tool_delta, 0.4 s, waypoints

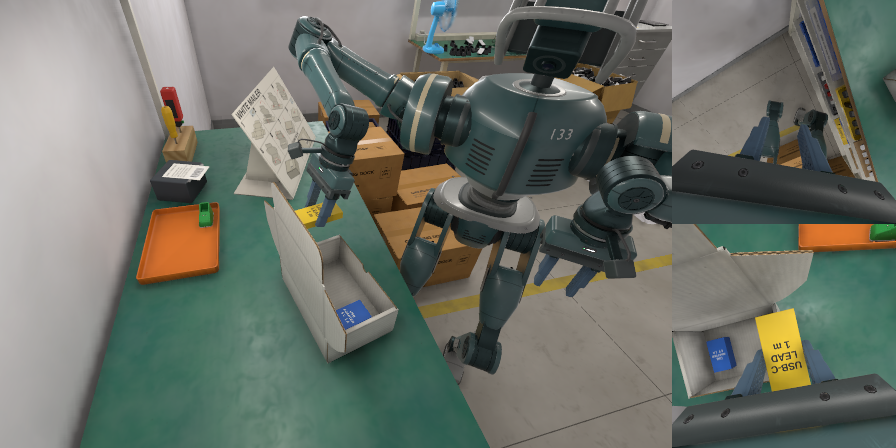R -30 463 559, -30 94 -15, -45 0 89, 49. L 399 447 364, 1 100 1, -90 0 44, 40. Base. Camera 632, 2 66 75, 100 -3 0

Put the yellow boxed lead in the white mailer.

R493444557501500500497 L500500500500500500500 B500500500
